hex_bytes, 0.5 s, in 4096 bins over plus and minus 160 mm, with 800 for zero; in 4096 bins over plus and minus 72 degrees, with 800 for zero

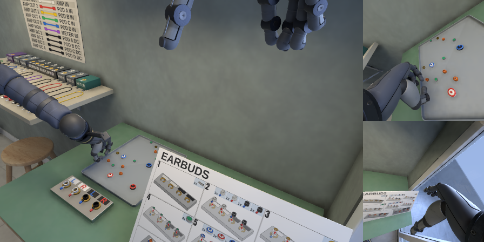R 47 36 234, 0 100 0, 93 0 37, 96, tips 15 -12 123, 21 106 124, 4 106 125, -13 107 122, -28 104 102. L -264 575 704, -1 100 0, -31 0 -95, 6, tips 17 -32 106, 18 -63 107, 7 -43 74, -9 -40 66, -21 -39 60. Base. Camera 618, 3 49 87, 100 -6 0

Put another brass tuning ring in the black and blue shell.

80080080080080080000080080080080080080080080080080080080080080080080942888F80A8028FDF05800800800800800800800800800800800800800800800800800800
